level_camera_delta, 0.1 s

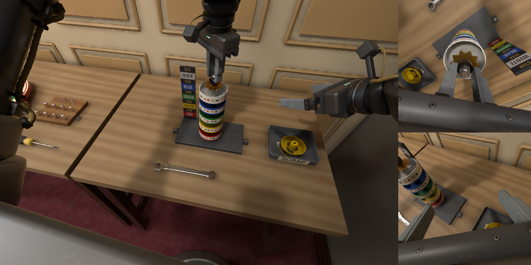R 266 309 383, -40 57 72, 88 0 48, 109. L 42 292 451, 0 100 0, -53 0 85, 25. Base. Head 15 50. Camera 568, 0 77 64, 100 0 0

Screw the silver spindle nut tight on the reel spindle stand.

R500500500 L500500500500465500500 B500500500
